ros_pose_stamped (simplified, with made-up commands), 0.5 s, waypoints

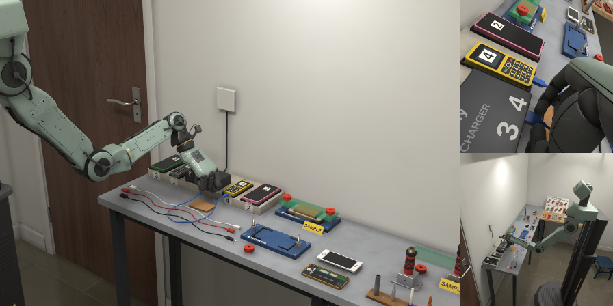R 645 -292 841, 16 1 -99, -36 -93 -7, 4, tips 18 39 128, 24 72 131, 8 54 76, -14 52 68. Base. Camera -977 -1082 1728, 85 37 -38, 40 -92 0
pose: {position: {x: 0.6450, y: -0.2920, z: 0.8405}, orientation: {x: -0.979, y: 0.187, z: -0.079, w: 0.020}}
gripper: {position: 0.0044}
thumb: {thumb_x: 0.0185, thumb_y: 0.0392, thumb_z: 0.1280}
index: {index_x: 0.0240, index_y: 0.0717, index_z: 0.1314}
middle: {middle_x: 0.0083, middle_y: 0.0536, middle_z: 0.0759}
ring: {ring_x: -0.0135, ring_y: 0.0517, ring_z: 0.0678}
base: {forward: 0.0000, left: 0.0000, turn_left: 0.000}

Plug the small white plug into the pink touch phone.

pose: {position: {x: 0.6222, y: -0.2875, z: 0.8328}, orientation: {x: -0.982, y: 0.157, z: -0.105, w: 0.010}}
gripper: {position: 0.0099}
thumb: {thumb_x: 0.0219, thumb_y: 0.0356, thumb_z: 0.1284}
index: {index_x: 0.0238, index_y: 0.0765, index_z: 0.1303}
middle: {middle_x: 0.0083, middle_y: 0.0519, middle_z: 0.0861}
ring: {ring_x: -0.0135, ring_y: 0.0501, ring_z: 0.0758}
